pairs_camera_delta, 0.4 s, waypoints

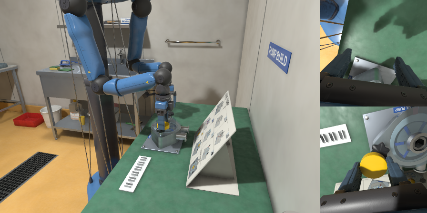R 15 82 986, 1 93 37, 27 -36 89, 55. L 35 -11 1294, 2 92 38, 100 1 -7, 94. Base. Camera 596, -2 -92 -38

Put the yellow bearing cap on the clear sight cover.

R: position x=+14 y=-27 z=+98 rotation rx=+0.4 ry=+0.0 rz=+0.0 grip=-9 | base forward=+0 left=+0 turn_left=+0.0
